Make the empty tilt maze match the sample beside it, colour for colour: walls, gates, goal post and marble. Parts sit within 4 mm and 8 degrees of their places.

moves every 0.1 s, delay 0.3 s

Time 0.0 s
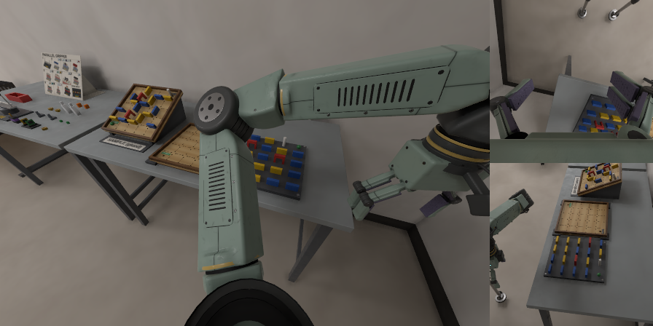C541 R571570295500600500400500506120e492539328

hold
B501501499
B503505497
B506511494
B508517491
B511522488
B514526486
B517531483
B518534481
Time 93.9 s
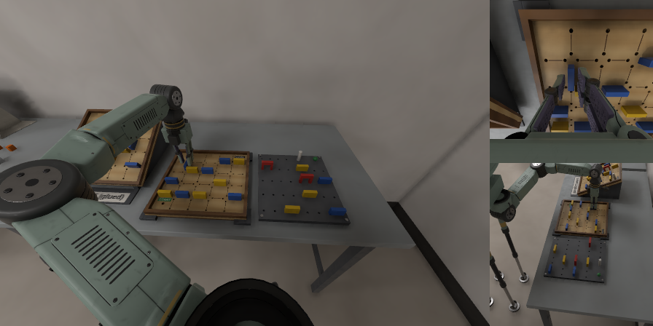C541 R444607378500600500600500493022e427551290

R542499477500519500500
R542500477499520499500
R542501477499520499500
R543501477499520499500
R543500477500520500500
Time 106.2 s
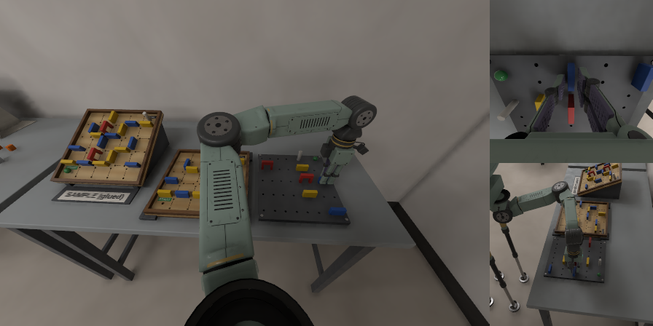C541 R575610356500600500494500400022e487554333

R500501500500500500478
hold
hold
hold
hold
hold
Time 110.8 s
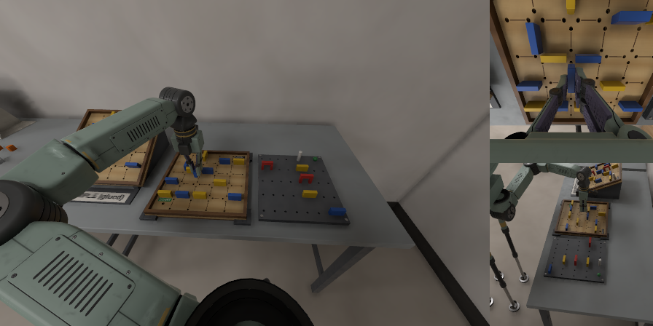C541 R457606362500600500600500494011e422551279

R500508500
R500508500
hold
hold
R500502500500500500511
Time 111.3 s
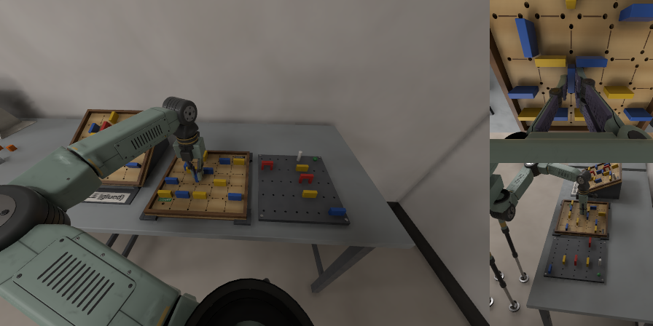C541 R457611362500600500600500494011e421554279

hold
hold
hold
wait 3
R500499500
R500495500
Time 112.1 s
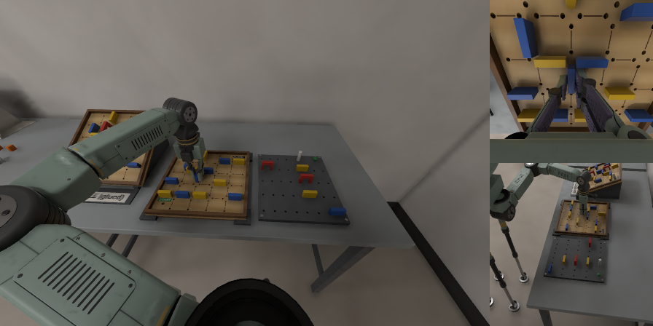C541 R457612362500600500600500494016e421554279

R500486500
R504478501500502500500
R511472502500506500500
R523474503500512500500
R535481504500517500500
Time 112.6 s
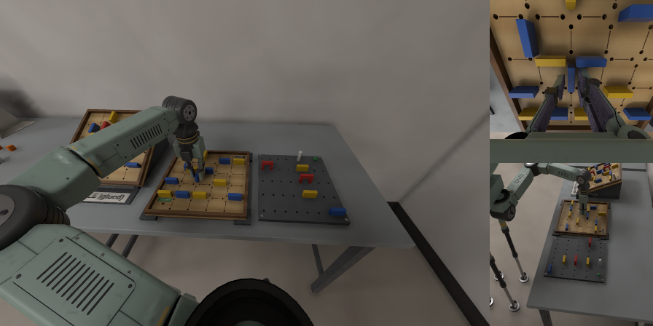C541 R457609362500600500600500494022e421553279

R543490504500519500500
R546496505500519500500
R546499505500519500500
R545500505500520500500
R546500505500520500500
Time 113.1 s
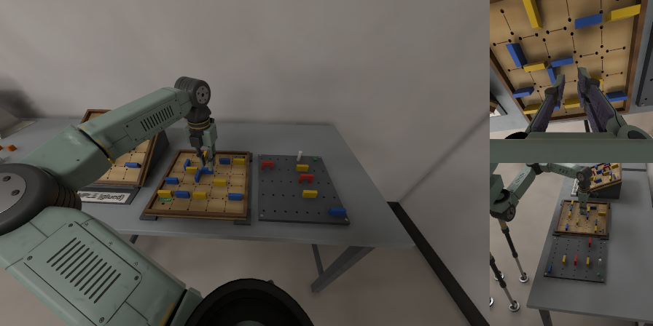C541 R471599363500600501596500472022e426548285

R546500505500519500500
R546500505500519500500
R545500506500520499500
R545500506500520499500
R545500505500519500500
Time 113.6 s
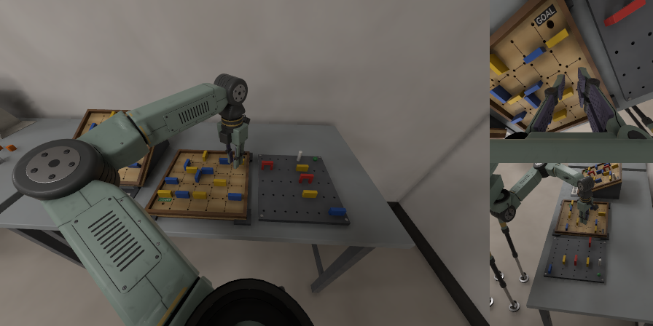C541 R495598366500600500580500440022e435548299

R546500505500519500500
R545500505500519499500
R546500505500520499500
R546501505501520500500
R547501505501520500500
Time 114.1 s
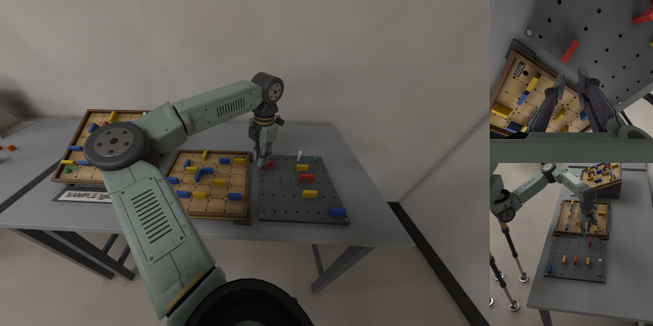C541 R518598369500600500555500416022e448549313

R546501505500519499500
R545503505500519499500
R545507505501520500500
R537513504501517500500
R523517503500513499500
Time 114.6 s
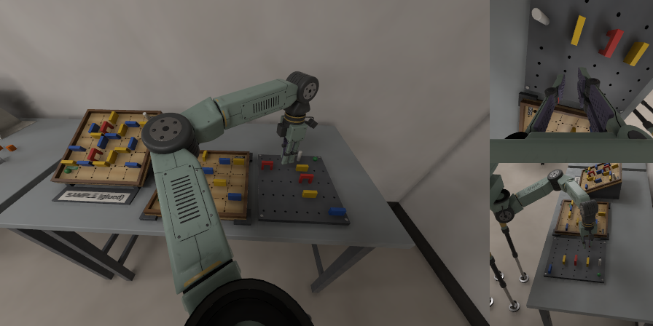C541 R542598371500600499522499402022e466550325

R511515502500508499500
R504507501
hold
hold
R499500500
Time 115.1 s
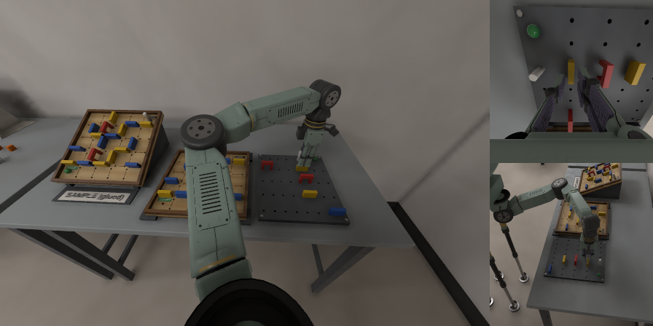C541 R558605373500600499495499400022e479555331

R499504500
R499510500
R500514500
R500513500
R500508500
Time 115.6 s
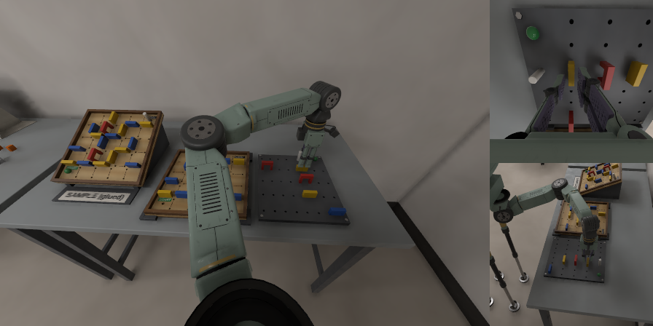C541 R558606373501600500494500400022e479555331

R500505500501500500500
hold
hold
hold
R500500500500500500478
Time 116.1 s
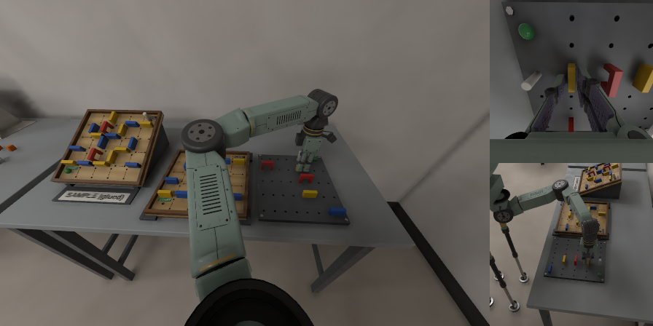C541 R558611373500600500495500400022e478557332

hold
hold
hold
hold
hold
hold
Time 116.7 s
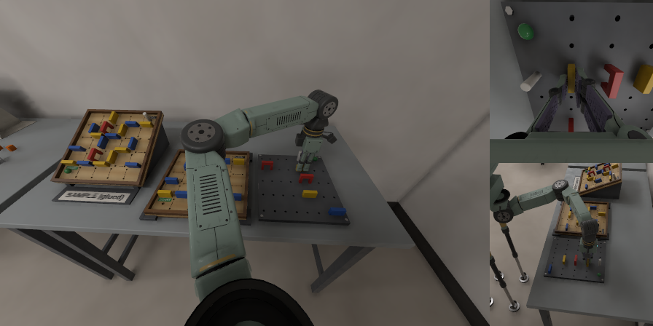C541 R558611373500600500495500400012e478557332

hold
R500496500
R500489500
R498480500500498500500
R496472500500493500500
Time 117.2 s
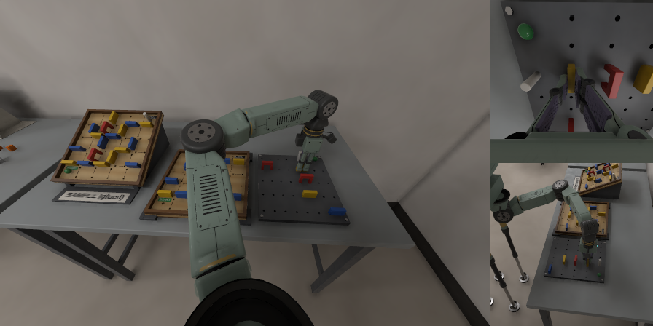C541 R558611373500600500495500400011e478557332

R488469500500488500500
R476471501500484500500
R466478501499481500500
R460487501499480500500
R458494501500480500500
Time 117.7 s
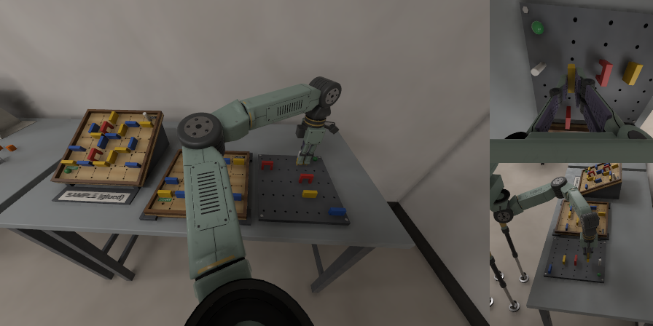C541 R556601373500600501504501400011e477552330

R457498501500481500500
R457500501499481501500
R456500502499481501500
R456500502500480501500
R457500501500481500500
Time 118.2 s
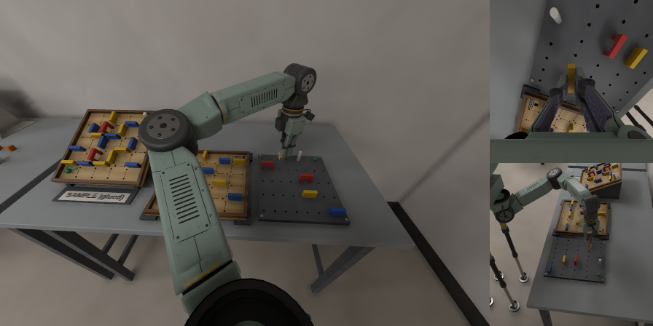C541 R536594374501600501538500407011e462547322

R457500501500481500500
R456500502500481500500
R456500502499480500500
R457500501499480500500e481502482
R456500501500480501500
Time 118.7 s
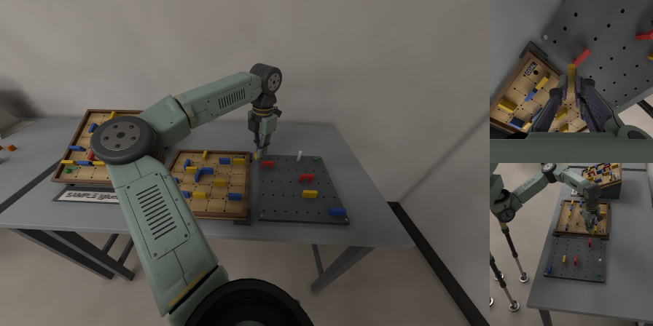C541 R513594374500600501567500426011e448546312

R457501501500481501500
R457502502500481500500
R457506502500481500500
R462511501500481501500
R471518501500481501500
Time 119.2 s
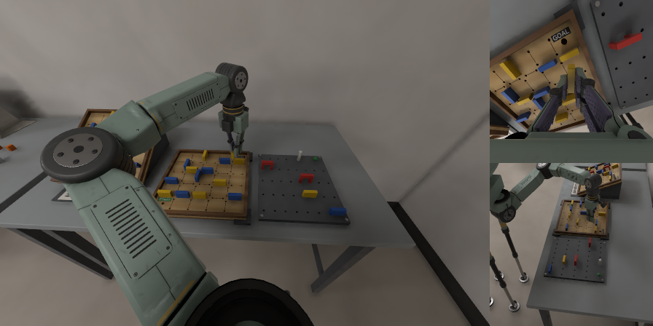C541 R491594375500600500589500454011e438546302

R482520501500483500500
R492519500500487500500
R498512500500491500500
R500506500
R500501500
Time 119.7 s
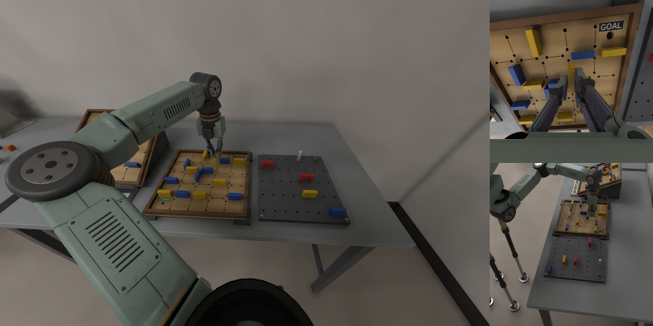C541 R473600376500600500599500486011e432548296

hold
hold
R500507500
R499514500
R499515500
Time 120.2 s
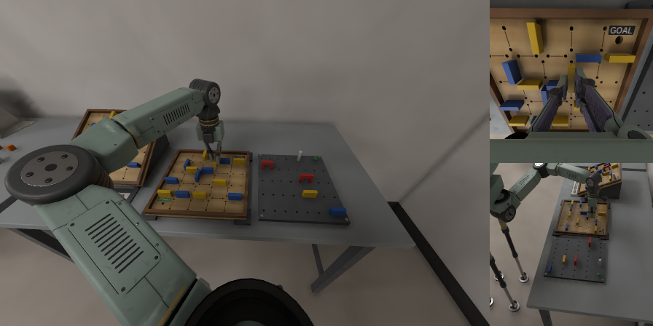C541 R473604376500600500600500494011e431549296

R500512500
R501510500
R500508500
R500506500
hold
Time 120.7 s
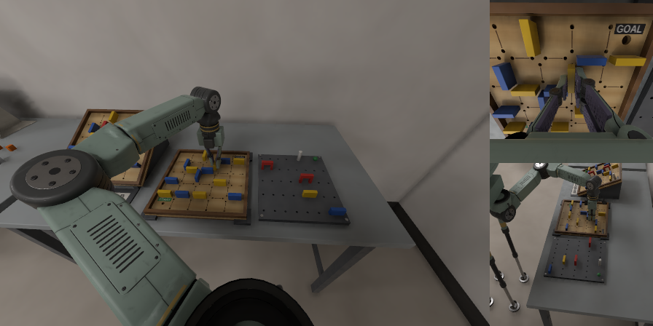C541 R473609376500600500600500494011e431552296

hold
R500502500500500500511
hold
hold
hold
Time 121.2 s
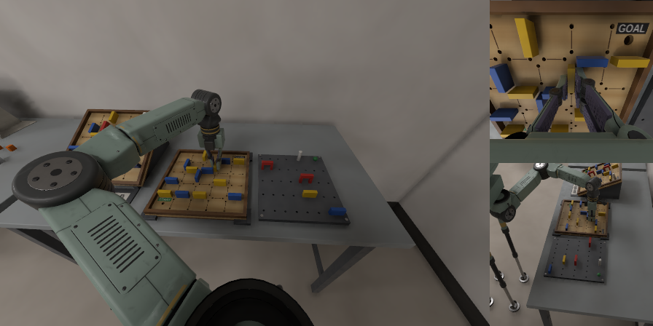C541 R473611376500600500600500494011e430553296

hold
hold
R500495500
R500487500
R505480498500502500500
R515477494500507500500
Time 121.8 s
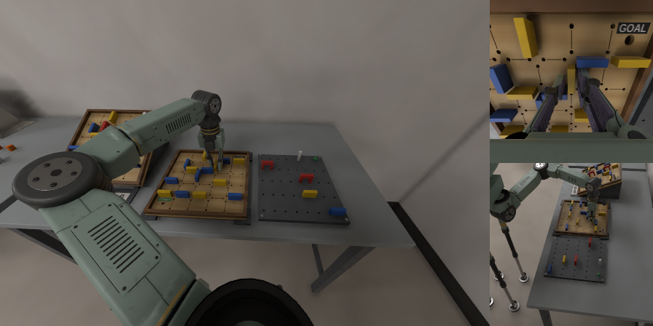C541 R473611376500600500600500494022e430553296

R525481489500513500500
R532489487500516500500
R535496486500518500500
R536499485500519500500
R536500485500520500500
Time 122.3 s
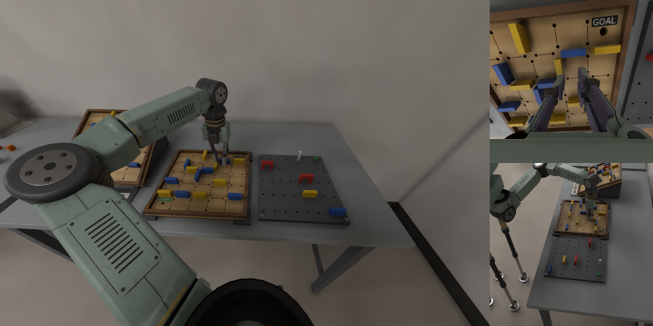C541 R480602373500600501598500482022e432549296

R536500485500520500500
R536500485499519500500
R536500485499520500500
R536500485500520500500
R536500485500520499500
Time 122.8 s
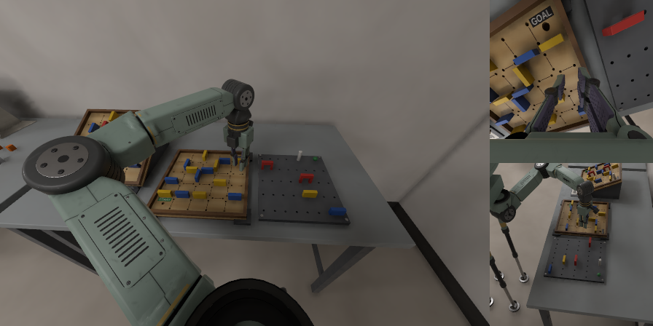C541 R499601365500600501586501449022e435548300

R536500485500519499500
R535500485499519500500
R536500485499519500500
R536500485500520500500
R536500485500519499500
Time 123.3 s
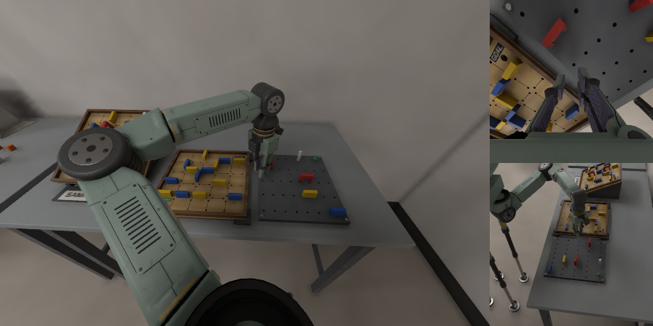C541 R517601357500600501563501422022e441548307

R536500485500519499500
R536500485500519500500
R536500485500520500500
R536501485500520500500
R535503485500519499500
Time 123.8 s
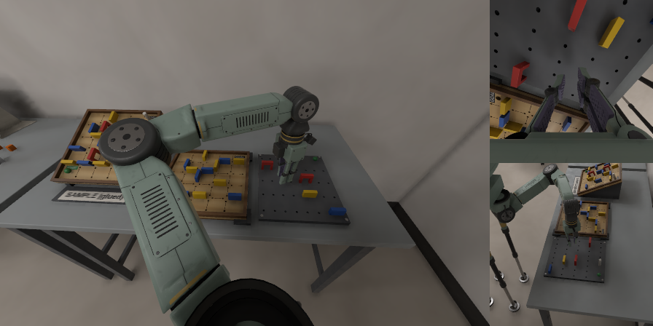C541 R536601349500600500532500405022e451548315

R532506486499517499500
R525509490499513500500
R515509494500508500500
hold
R501501499500501499500
